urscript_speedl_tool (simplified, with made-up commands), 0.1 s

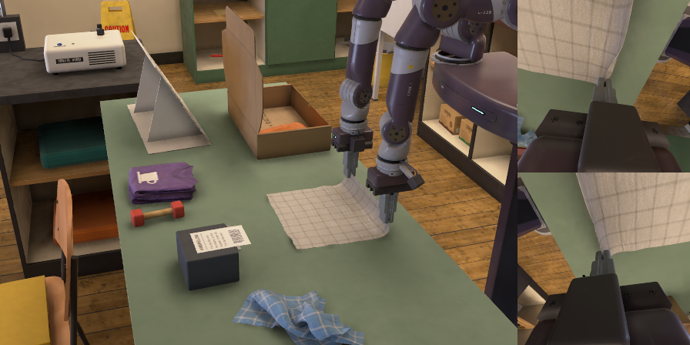R 231 769 1464, -1 100 0, -97 -1 -26, 2. L 289 770 1242, 0 100 -1, 97 0 26, 2. Base. Camera 815, 0 47 89, 100 1 0

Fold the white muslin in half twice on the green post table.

right: speedl(in_tool([0.000, 0.068, -0.098, 0.09, -0.03, 0.00]), a=5)
right: rq_move(249)
left: speedl(in_tool([-0.009, -0.071, -0.084, 0.00, 0.00, 0.00]), a=5)
left: rq_move(243)
set_base([0.000, 0.000, 0.00])
